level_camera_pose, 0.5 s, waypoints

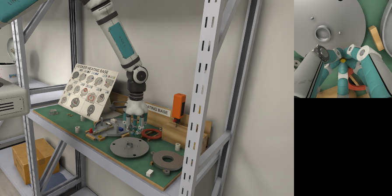R -30 377 768, 1 100 0, 55 0 83, 7, tips 0 -11 147, 11 -4 146, 7 10 147, -7 10 147, -11 -3 147. Base. Camera 451, 2 28 96, 100 -6 0
R493594442501600500555500583007t500500500i500500500m500500500r500500500l500500500 B500500500

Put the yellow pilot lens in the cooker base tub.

R462596448500600500522500598000t500507496i492503495m493492494r506491494l509503494
